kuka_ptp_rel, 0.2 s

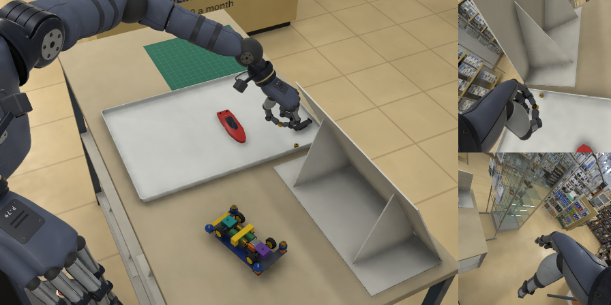R joints 112 52 -75 118 84 -97 65, 472 -189 468, 0 0 -100, 100 0 0, 96, tips 15 -12 123, 21 106 124, 4 106 125, -13 107 122, -28 104 102. L joints -9 75 -9 75 90 -34 -18, 459 616 57, 0 1 -100, -100 -4 0, 2, tips 17 -34 106, 18 -58 108, 7 -44 67, -10 -42 60, -21 -40 54. Torso joints 735. Base. Camera 789 -417 1010, -30 65 -70, 91 42 0

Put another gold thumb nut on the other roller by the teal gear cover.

L: PTP_REL {A1 4.98, A2 -1.63, A3 -2.78, A4 4.29, A5 -3.59, A6 -3.07, A7 -0.02}
L: GRIP(0.0)
